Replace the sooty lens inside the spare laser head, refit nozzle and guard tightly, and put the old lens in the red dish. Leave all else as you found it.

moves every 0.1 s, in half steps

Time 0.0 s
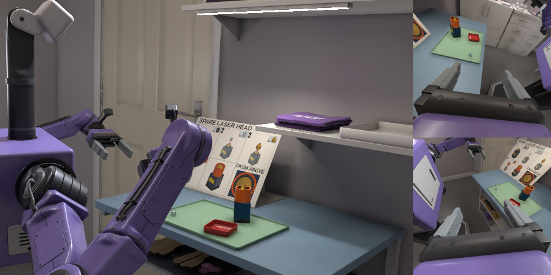C510 R479563510474542587590477538094e455591407 L433584636566541437433494426094e325587636

hold
B505500503
B518500512
B533501524
L506504506 B546501533
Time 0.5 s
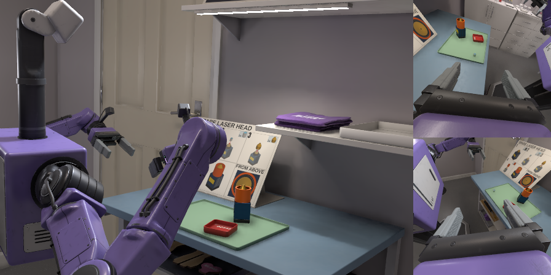C510 R487563519470542586588476542094e465591414 L435584643569542440437494423094e327587637

B552502536
B551502535
B542501530
B527501518
L498498496 B511500507
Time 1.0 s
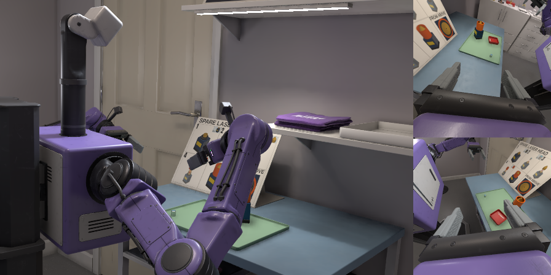C510 R505564542461542582583477551094e496591436 L440585660574542447445493417094e333587643

hold
hold
hold
hold
hold
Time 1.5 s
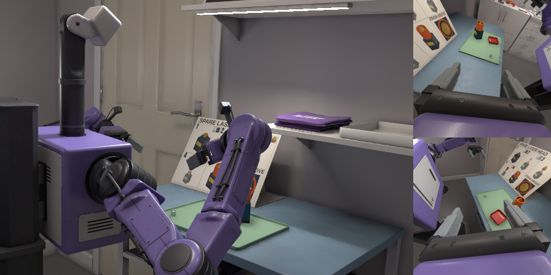C510 R505563541462542582583477551094e496591436 L440584659574541447445493417094e333587643

hold
hold
hold
R502500504501498496474 L503500500
R508504516508488471500 L513504492
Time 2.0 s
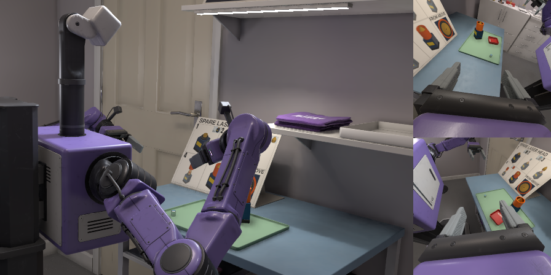C510 R505563541462543582582475551068e496591437 L440584659574541447445494417094e333587643

R514508532519476442500 L528508485500502497500
R522512545526464415500 L546514477498504496500
R524512552531456399500 L558518470498506496500
R526514553531450389500 L566518466498506496500
R526514553530448386500 L569518466498504496500
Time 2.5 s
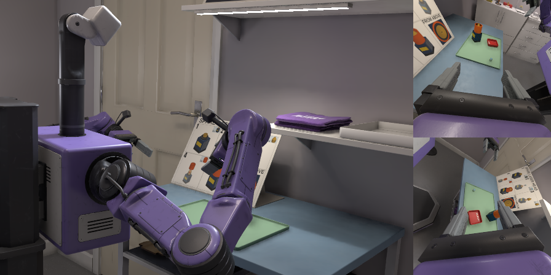C510 R509566551468550581535427559068e503585439 L450587654573539444442494419094e336583647

R526516553527444387500 L572520465499504494500
R526516553526442388500 L572520465499504494500
R526516553524440389500 L572520465499504494500
R526516553522438388500 L573520467496504495500
R527516551519436388500 L573520467496504495500
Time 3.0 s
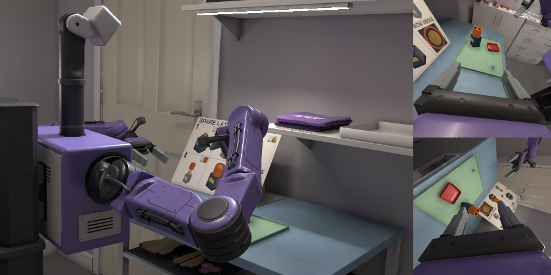C510 R514569562477558579449424541068e510573443 L465591647573536441439495421094e343573654

R526518553516434388500 L573520467496504495500
R527518551514432392500 L573520467499504494500
R524518552511430392500 L575520465499506494500
R524518552508428393500 L573520464497506493500
R524518552507426394500e526448543 L575518465
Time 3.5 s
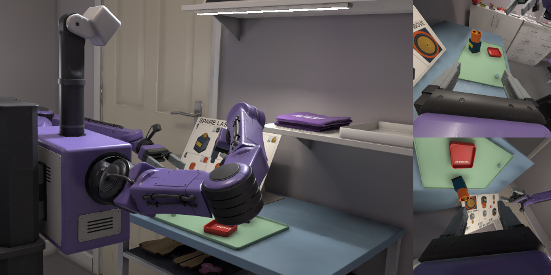C510 R519573572487565575401483497068e515559450 L480595640571532438435496424094e358561660

R524520552504424395500 L575520465496504495500
R524520552502424398500 L575518465497504493500
R524520552499422398500 L573520464497504493500
R524520552496420399500 L573520464497504493500
R523522551494418399500 L573520464497504493500
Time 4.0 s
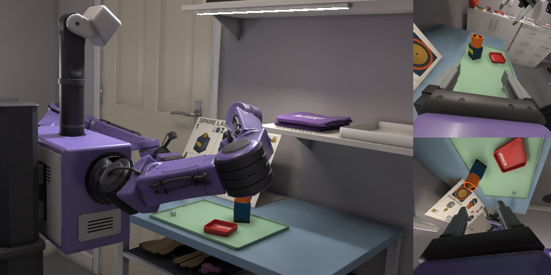C510 R524577583497571570430548447068e520550460 L494599633570529435433497426094e374558664

R524522549493418401500 L573518464497504493500
R524524549489416403500 L573518464497504493500
R524524549487414405500 L571520463496504495500
R524524549483414407500 L571520463496506495500
R522524548482412408500 L570522461496506495500
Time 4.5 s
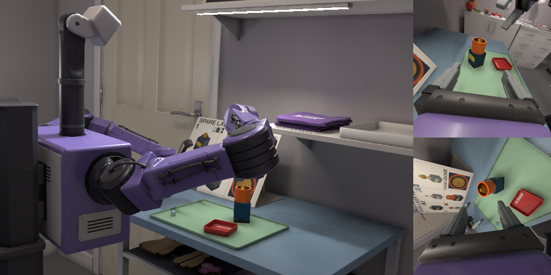C510 R529582593506576564512563423068e524545472 L509603625569525432430498429094e391561665

R522526548479412409500 L571520460497504493500
R522528548477410409500 L569520459497504493500
R520528547474408412500 L564520462
R522530545472410416500e513504564 L557520465498504496500
R520532544476424431500 L545516471
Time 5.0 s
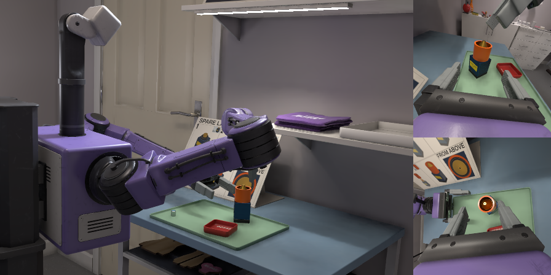C510 R534588602516580557583520448068e527543486 L522608617567521429427499431094e406566663

R517530542481442447500 L534512477
R511522530488464469500 L522506486
hold
R501504506
R502500501500498497500
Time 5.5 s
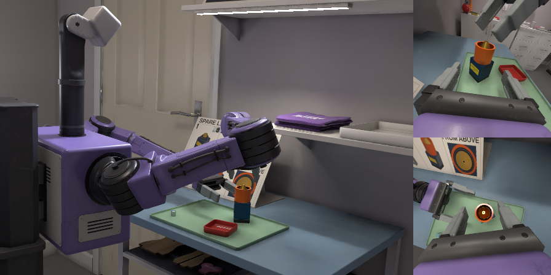C510 R536591607519581555594500467068e528544493 L526609615567521429427500431094e411568661

hold
R500500500
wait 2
R500516497 L517512483501502498500
R501534498502502501500 L536524464501504498500
R501548498 L550532447
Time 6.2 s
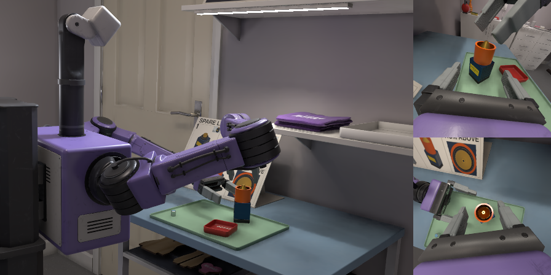C510 R536593607520581555594500467068e529544493 L528610613566521428427500432094e413569660

R501552498 L555532441
R498550499e504508501 L552526441e554532470
R498544499e508520503 L546520447
R498530499 L531512463
R500516500
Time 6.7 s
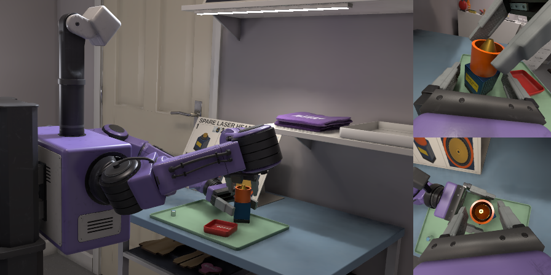C510 R536603607520581556594500466068e530547493 L538616602566521428426500433094e424574654

hold
hold
hold
hold
R500500500500500500460 L500500500500500500460
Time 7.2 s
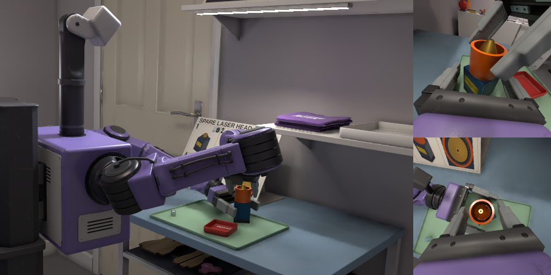C510 R536603607520581556594500466068e530548493 L539616601566521428426500433094e425575654

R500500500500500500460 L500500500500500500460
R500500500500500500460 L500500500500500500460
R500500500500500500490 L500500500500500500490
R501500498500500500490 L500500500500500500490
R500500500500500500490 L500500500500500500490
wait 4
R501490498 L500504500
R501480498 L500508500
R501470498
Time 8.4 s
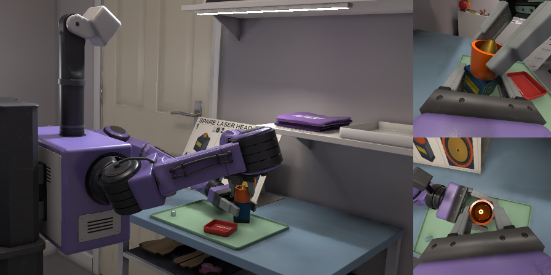C510 R536603607520581555594500466047e530548493 L539616601566520428426500433070e425575654

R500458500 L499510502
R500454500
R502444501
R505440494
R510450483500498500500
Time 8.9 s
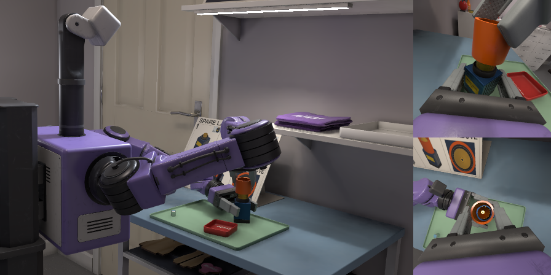C510 R536593607520581556594500466048e528544492 L539616601566520428426500433070e425575654

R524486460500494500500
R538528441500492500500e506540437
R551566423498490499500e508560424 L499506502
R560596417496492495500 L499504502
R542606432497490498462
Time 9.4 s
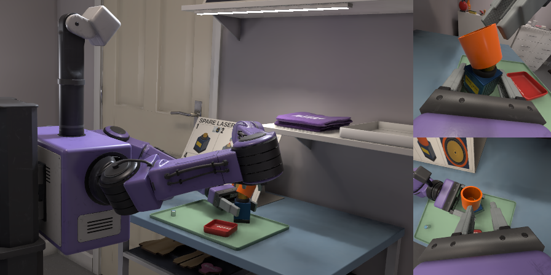C510 R543598595516580557596501471037e529551480 L539616601566520428426500433070e425575654

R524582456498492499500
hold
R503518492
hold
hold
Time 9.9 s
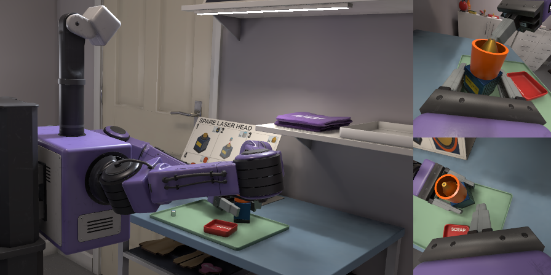C510 R546608590515581557597500475000e529556475 L539616601566520428426500433070e425575654

L500500500500500500500
hold
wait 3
R498460506500502500540
R493424513500504500540
R479398536500508500540
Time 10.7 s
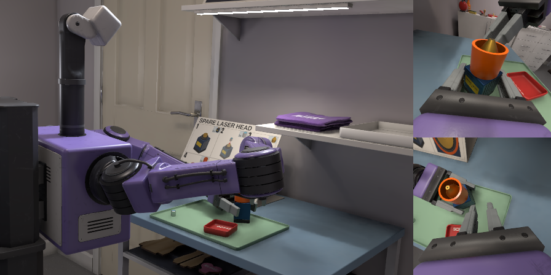C510 R545603590515581557597500474039e529554476 L539616601566520428426500433070e425575654

R464404560500510500529
R452442584500510500500
R449488591500510500500e504464594
R460532570
R474556543500504500500
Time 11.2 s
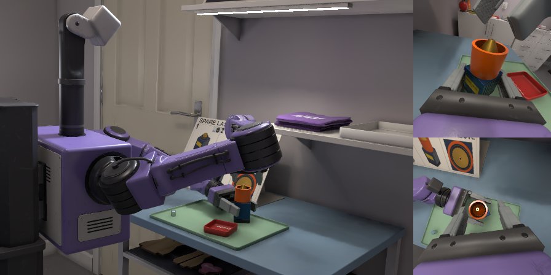C510 R537593605519581555595500468068e529545490 L539616601566520428426500433070e425575654

R490562517
R496556505
R499538502
hold
hold
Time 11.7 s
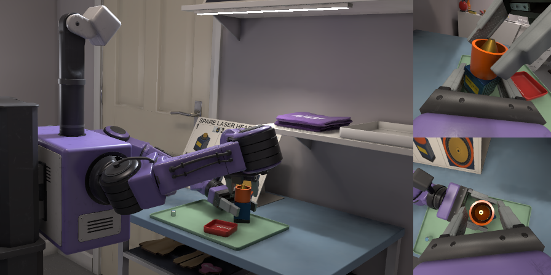C510 R536603607519581555594500467068e530547494 L539616601566520428426500433070e425575654

hold
hold
R500500500500500500460
R500500500500500500460
R500500500500500500460
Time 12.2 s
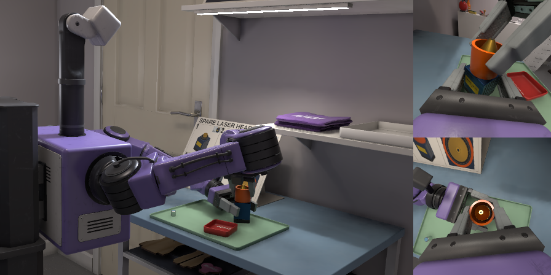C510 R536603607519581555594500467048e530547494 L539616601566520428426500433070e425575654

R500500500500500500490
R500500500500500500490
R500500500500500500490
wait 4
R500484500
R500466500
R500438500
R500422497
R507428487e493484483
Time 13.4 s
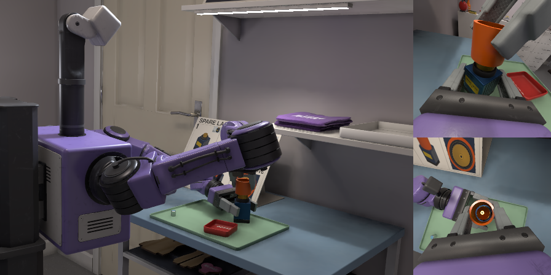C510 R536596607519581556594500467048e529544493 L539616601566520428426500433070e425575654

R514454473500498500500
R528498454500494500500
R538538436500492500500
R543572427500490500500
R545602424496490499500
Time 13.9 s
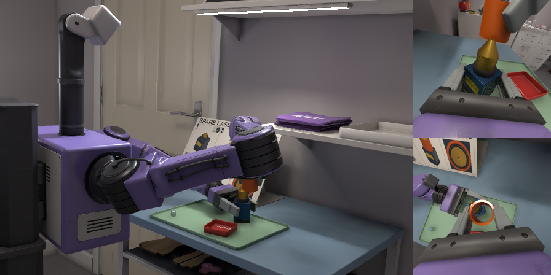C510 R541595598517580557596500470048e529548483 L539616601566520428426500433070e425575654

R538608436498488499500
R527608448500488500500e501562454
R519598464
R510580480
R503556492500498500500
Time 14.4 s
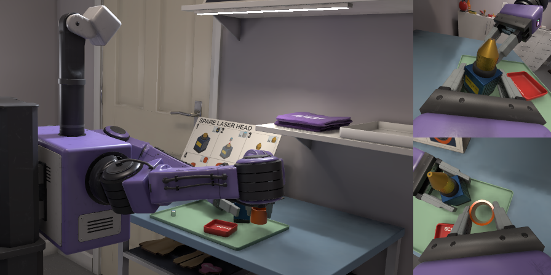C510 R547615588514581557597500477048e529559474 L539616601566520428426500433070e425575654

R501536498
R500520500
hold
hold
hold
R500502500500500500512
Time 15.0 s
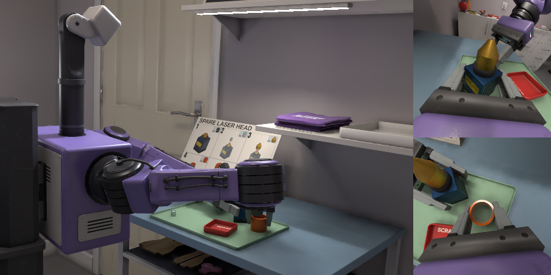C510 R547620588513581558597500477048e530560474 L539616601566520428426500433070e425575654

hold
R500500500
hold
hold
hold
R500482500499502502500
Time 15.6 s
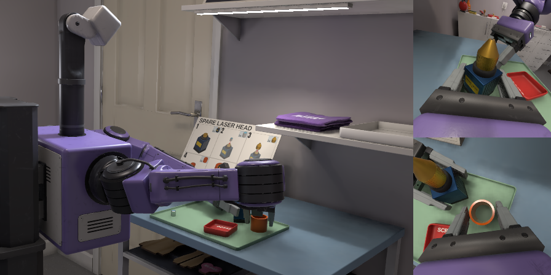C510 R547620588513581558597500477060e530560474 L539616601566520428426500433070e425575654

R500452500499506504500
R500434500499526519500
R496438502500558542500
R495454504500586559500
R494464508498602568500e501464530
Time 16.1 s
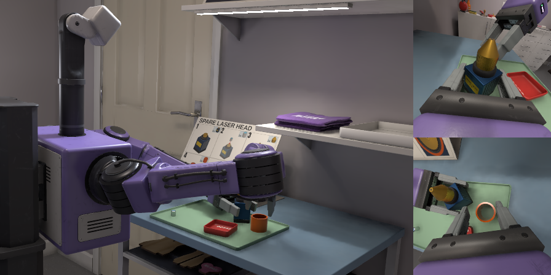C510 R547610588513583554587517454060e529555476 L539616601566520428426500433070e425575654

R493468510498608568500e499460536
R492470511498612568500
R491472513498614565500
R491472513497618562500
R489474515495618558500e488446548
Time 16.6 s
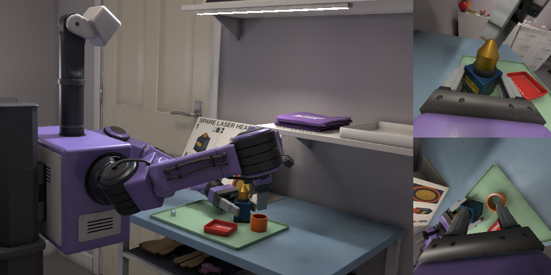C510 R545604591510589544515542411060e528546484 L539616601566520428426500433070e425575654

R488474516495620555500
R488476516494620553500
R487476518494622550500
R489476519493624547500e471444558
R488478521493624544500
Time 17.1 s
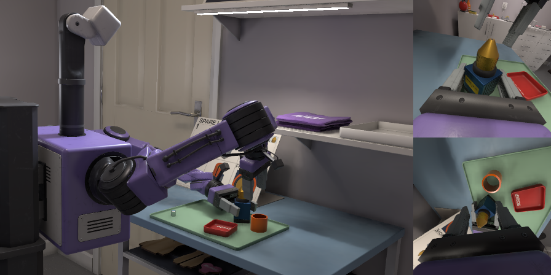C510 R542599594508594532430528434060e524534495 L539616601566520428426500433070e425575654

R488480521492624541500
R488480521492626539500
R486480522490626535500e455452569
R486482522489628532500e454458570
R485484524489628529500e450464573
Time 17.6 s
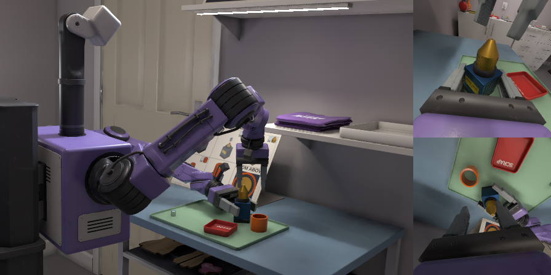C510 R540595598505598521400504505060e515524508 L539616601566520428426500433070e425575654

R485488524488630526500e449470574
R484492526488630521500e445478576
R483496527487630518500e447486577
R484506526487630515500
R486514519486630512500
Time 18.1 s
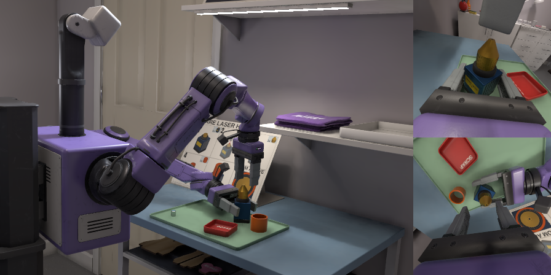C510 R537594604502600508451494587060e505519524 L539616601566520428426500433070e425575654

R489528515487614508500
R494544508489588505500
R498554503493556503500
R500556500
R500544500
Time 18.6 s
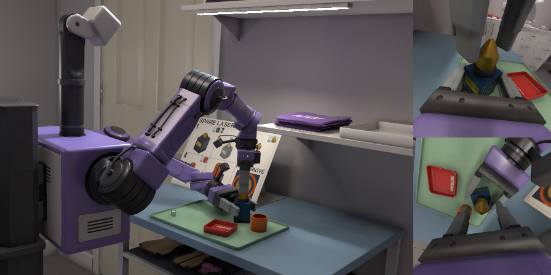C510 R535602605500600500508500600060e499521534 L539616601566520428426500433070e425575654

R500528500
hold
hold
hold
hold
R498498499500494500460
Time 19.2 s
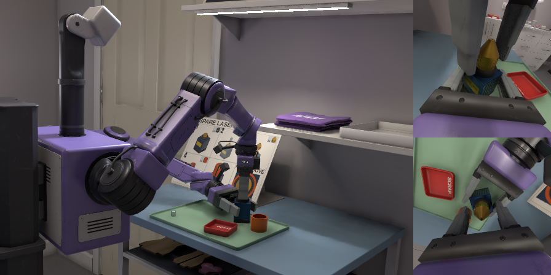C510 R535606605500600500509500600060e500522535 L539616601566520428426500433070e425575654

R500498500500482500460
R500500500500446500460e523508485
R500500500500408500469
R500500500500378500500
R500500500499366502500
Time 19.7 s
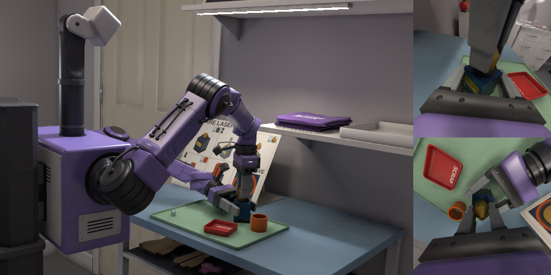C510 R535605605500600500468500595031e504524532 L539616601566520428426500432070e425575654

R500500500499360502500
R500500500499360502500e546530477
R500500500500360500500
R501500498500360500500
R501500498500360500500
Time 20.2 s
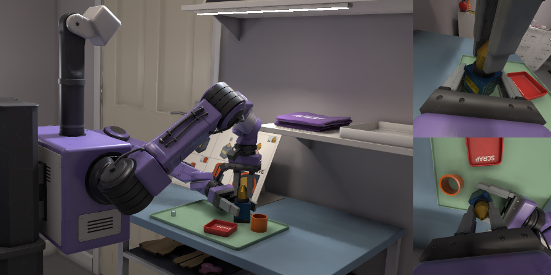C510 R535605605500600500403500526031e512529527 L539616601566520428426500433070e425575654

R500500500500360500500e537538482
R500500500500360500500
R500500500500360500500
R500500500500360500500e531540488
R500502500500360500500
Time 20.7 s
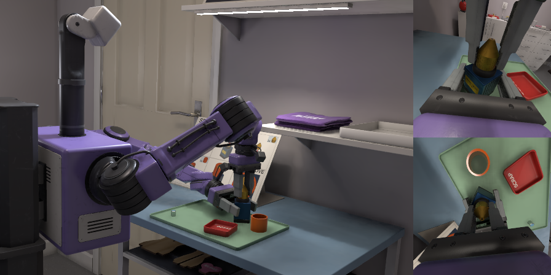C510 R535605605500600500425500434031e519536524 L539616601566520428426500433070e425575654

R500502500500362500500
R501502498500362500500e526542492
R502502501500360500500
R502502501500360500500
R502502501500360500500e520542497
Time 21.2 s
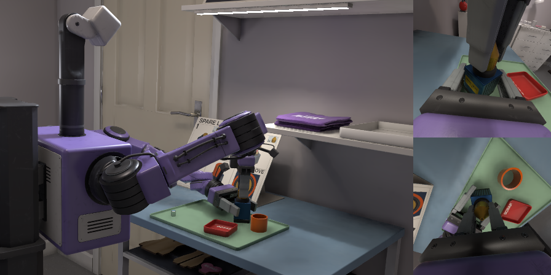C510 R535605605500600500513500401031e524544522 L539616601566520428426500433070e425575654

R502502501500360500500
R502502501500360500500
R500502500500360500500e514544498
R500502500500360500500
R500502500500360500500
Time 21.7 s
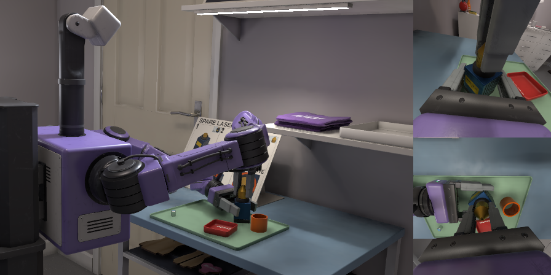C510 R535605605500600500590500456031e527553522 L539616601566520428426500433070e425575654

R500502500500360500500e510542500
R500502500500366500500
R500502500500404500500
R500502500500446500500
hold
